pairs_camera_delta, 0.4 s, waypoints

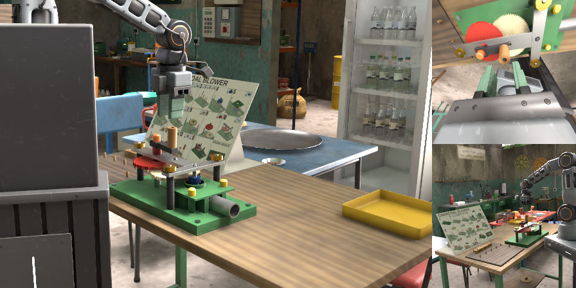R -112 -79 1310, -5 96 28, 67 24 -70, 32. Base. Camera 474, 1 -97 -24

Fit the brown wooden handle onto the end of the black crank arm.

position x=-47 y=-32 z=-52 rotation rx=-1.8 ry=+0.4 rz=-1.5 grip=+56 | base forward=+0 left=+0 turn_left=+0.0
